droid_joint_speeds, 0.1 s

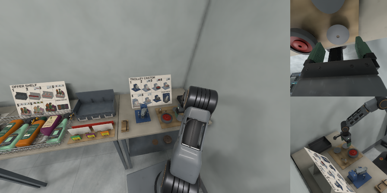R joints 39 36 96 0 48 -27, 437 -308 900, 0 0 -100, -21 -98 0, 86. Torso joints 488. Base. Camera 22 141 1527, 74 -23 -63, -30 -96 0

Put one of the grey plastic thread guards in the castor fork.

[0.00, 0.15, 0.00, 0.00, -0.15, 0.00, 0.12, 0.000, 0.000, 0.000, 0.00]
